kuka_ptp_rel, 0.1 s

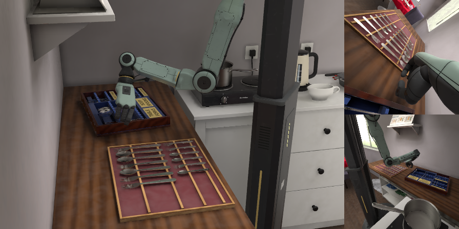R joints -16 8 97 37 -105 -106, 456 224 77, 20 9 -98, -61 79 -5, 4, tips 22 40 129, 24 73 131, 8 53 90, -13 49 80. Torso joints 820. Base. Camera -508 1581 813, 44 -81 -39, -88 -48 0

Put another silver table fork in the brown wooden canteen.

PTP_REL {A1 -2.86, A2 -1.25, A3 1.49, A4 -0.25, A5 1.28, A6 2.34}
GRIP(5.0)
